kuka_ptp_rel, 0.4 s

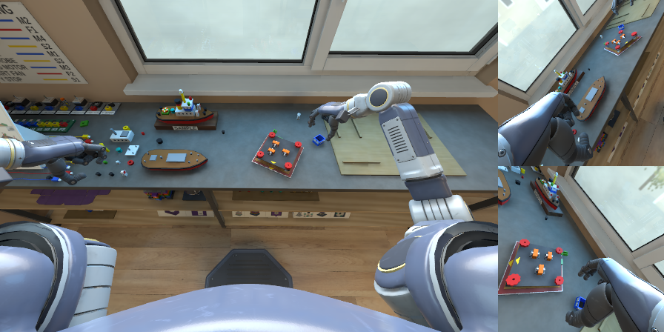R joints 55 60 -61 86 65 -76 -15, 560 -264 162, 0 1 -100, 85 52 0, 70, tips 15 4 124, 24 89 125, 6 89 125, -10 40 66, -21 39 60. L joints 102 64 -59 106 91 -94 -31, 344 420 232, 0 -1 -100, -88 48 0, 21, tips 17 -22 107, 17 -72 108, 6 -43 74, -10 -40 66, -21 -39 60. Torso joints 565. Base. Head 0 57. Camera 102 0 633, 54 0 -84, 0 -100 0

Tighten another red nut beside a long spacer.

R: PTP_REL {A1 1.39, A2 1.29, A3 1.48, A4 -4.81, A5 4.17, A6 -0.80, A7 -8.23}
R: GRIP(69.3)
L: GRIP(20.6)
